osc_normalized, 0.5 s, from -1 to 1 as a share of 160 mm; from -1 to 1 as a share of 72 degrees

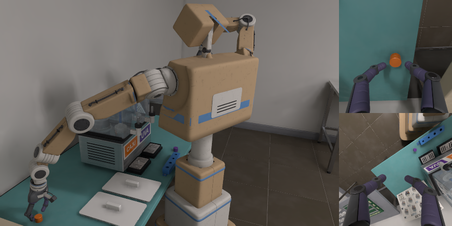R 349 -330 474, 9 -1 -100, 10 99 0, 42, tips 0 -30 146, 0 29 147. L 255 704 39, 18 10 -98, -50 86 0, 42, tips 0 30 146, 0 -29 147. Base. Camera -782 887 868, 70 -61 -37, -64 -76 3

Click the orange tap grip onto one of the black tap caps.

[0.000, 0.000, 0.000, 0.000, 0.000, 0.000, 0.34, 0.000, 0.000, 0.000, 0.000, 0.000, 0.000, 0.002, 0.000, -0.092, -0.001, 0.001, -0.003, 0.33, 0.000, 0.000, 0.000, 0.000, 0.000, 0.000, 0.000, 0.000, 0.000]
